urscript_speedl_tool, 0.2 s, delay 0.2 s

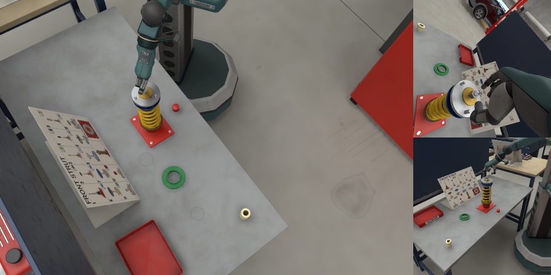R -153 1048 637, -17 98 -4, -20 -7 -98, 26, tips 17 23 106, 15 85 124, 6 43 74. Base. Camera 1372, 5 92 39, 100 -6 0

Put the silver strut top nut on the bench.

speedl(in_tool([-0.008, 0.005, -0.001, 0.03, -0.03, -0.04]), a=5)
rq_move(205)
set_thumb([0.000, 0.020, -0.005])
set_index([0.001, -0.010, 0.019])
set_middle([0.000, 0.000, 0.000])
set_base([0.000, 0.000, 0.00])
